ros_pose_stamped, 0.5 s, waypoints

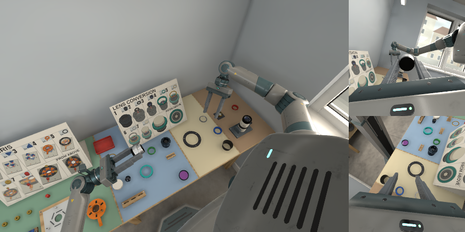R 521 -362 199, -34 44 -83, 92 34 -19, 62. L 453 93 307, 0 -97 26, -91 11 41, 50. Base. Camera 123 120 1004, 49 -30 -82, -49 -87 3
right_pose: {position: {x: 0.5211, y: -0.3620, z: 0.1992}, orientation: {x: -0.570, y: -0.769, z: -0.080, w: 0.278}}
right_gripper: {position: 0.0624}
left_pose: {position: {x: 0.4526, y: 0.0933, z: 0.3075}, orientation: {x: 0.513, y: -0.327, z: 0.427, w: 0.669}}
left_gripper: {position: 0.0505}
base: {forward: 0.0000, left: 0.0000, turn_left: 0.000}

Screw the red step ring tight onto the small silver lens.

right_pose: {position: {x: 0.5500, y: -0.5268, z: 0.1524}, orientation: {x: -0.830, y: -0.547, z: 0.006, w: 0.110}}
left_pose: {position: {x: 0.4527, y: 0.0924, z: 0.3084}, orientation: {x: 0.539, y: -0.281, z: 0.368, w: 0.704}}
left_gripper: {position: 0.0395}
